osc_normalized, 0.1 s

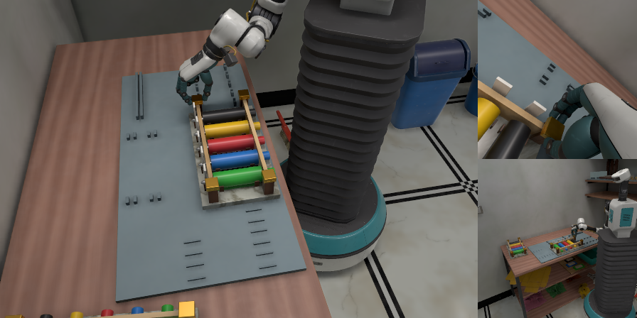R 345 -387 914, -1 0 -100, 51 -86 0, 26, tips 15 26 124, 23 67 126, 6 67 126, -10 43 56, -22 42 51. Base. Camera 1144 32 1621, -64 -24 -73, -34 94 -1

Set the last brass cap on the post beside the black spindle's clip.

[0.000, 0.000, 0.009, 0.000, 0.000, 0.000, 0.34, -0.001, -0.016, 0.001, 0.000, 0.017, 0.003, -0.001, 0.016, 0.003, 0.000, 0.000, 0.000, 0.000, 0.000, 0.000, 0.000, 0.000, 0.000]
